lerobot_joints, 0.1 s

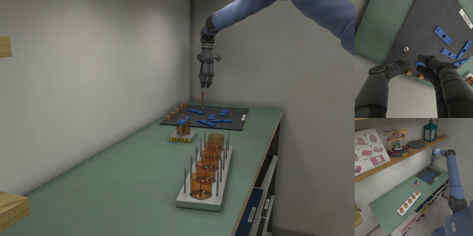R joints 12 122 -84 58 -21 71 0, 113 -1174 138, 16 16 -97, 24 95 19, 13, tips 0 -19 177, 15 16 178, -15 17 178. Torso joints 529. Base. Camera 1080 323 415, -46 -85 -25, -88 47 0
{"j1.pos": 11.7, "j2.pos": 121.9, "j3.pos": -84.1, "j4.pos": 58.3, "j5.pos": -20.7, "j6.pos": 71.2, "j7.pos": -0.3, "grip.pos": 9, "thumb_x.pos": 0.0, "thumb_y.pos": -19.5, "thumb_z.pos": 176.5, "index_x.pos": 15.2, "index_y.pos": 16.2, "index_z.pos": 177.9, "middle_x.pos": -15.2, "middle_y.pos": 16.5, "middle_z.pos": 177.9, "t1.pos": 528.7, "forward.pos": 0.0, "left.pos": 0.0, "turn_left.pos": 0.0}

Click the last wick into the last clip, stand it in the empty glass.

{"j1.pos": 15.3, "j2.pos": 121.5, "j3.pos": -83.8, "j4.pos": 58.0, "j5.pos": -24.8, "j6.pos": 69.8, "j7.pos": 5.3, "grip.pos": 8, "thumb_x.pos": 0.0, "thumb_y.pos": -18.5, "thumb_z.pos": 177.1, "index_x.pos": 15.2, "index_y.pos": 16.7, "index_z.pos": 177.8, "middle_x.pos": -15.2, "middle_y.pos": 17.3, "middle_z.pos": 177.8, "t1.pos": 528.7, "forward.pos": 0.0, "left.pos": 0.0, "turn_left.pos": 0.0}
